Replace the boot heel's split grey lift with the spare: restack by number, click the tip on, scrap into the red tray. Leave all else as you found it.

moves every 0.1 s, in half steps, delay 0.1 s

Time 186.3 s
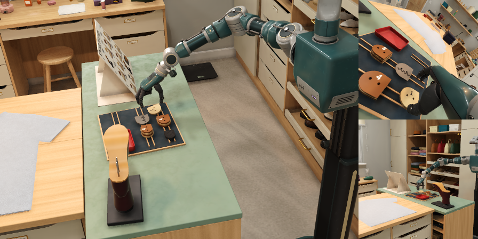C534 R454771682499600500404499472073t515502624i523591625m506591625r490540565l478539559e552687697

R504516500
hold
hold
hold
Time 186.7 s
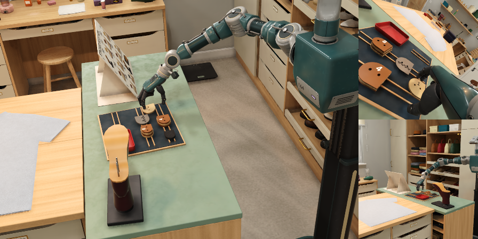C534 R455775684499600500404499472073t515502624i523591625m506591625r490540566l479539560e552687697

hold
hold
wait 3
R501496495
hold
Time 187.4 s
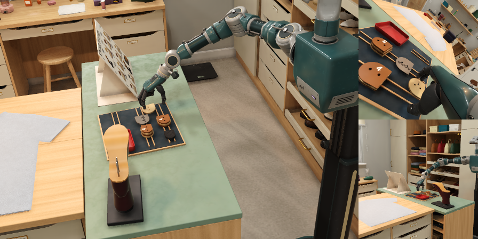C534 R456775684499600500404499472073t515502624i523591625m506591625r490540566l479539560e552687697

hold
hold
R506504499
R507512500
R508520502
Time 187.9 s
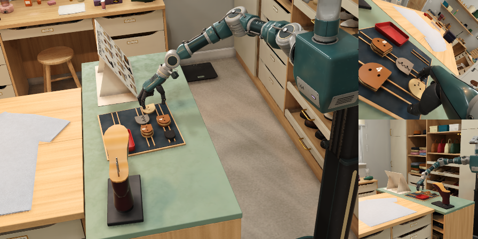C534 R455775684499600500404499472073t515502624i523591625m506591625r490540566l479539560e552688697

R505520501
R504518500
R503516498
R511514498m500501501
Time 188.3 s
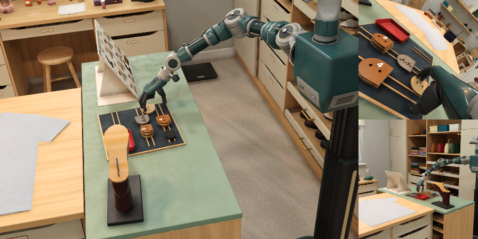C534 R456779684499600499404498472073t515502624i523591625m506590624r490540566l479539560e551689696

R514512501
R519510500m500501502
R519510500
R522510501
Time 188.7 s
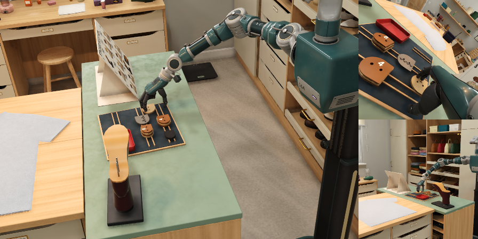C534 R457779685497600499404497472075t515502624i523591625m506594625r490540566l479539560e552688697

R522510501m500496501
R523510503m500493501
R522510501m500491501
R516510500i500499500m500489501
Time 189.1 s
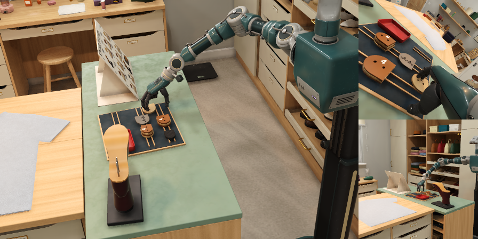C534 R459779685497600499404497472077t515502624i524592625m506598625r490540566l479539560e554687698

R508508498m500488501
R502508496m500488501
R500508496m499489500
hold
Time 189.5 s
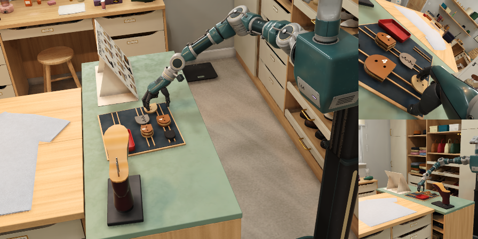C534 R459779685497600499404497472073t515502624i523591625m507590625r490540566l479539560e553687697

hold
Rm500495501
Rm500496501
hold
Rm500496501
Rm500497501
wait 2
R508500498m499498501
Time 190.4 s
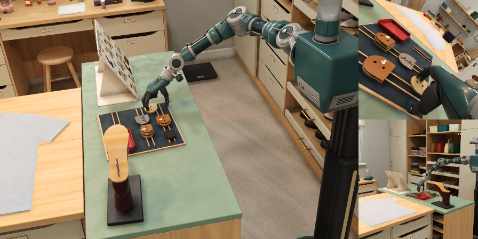C534 R459779685497600499404497472073t515502624i523591625m507589625r490540566l479539560e553688697

R503492498
R489490502
R474492504m500499500
R473498502m501503499
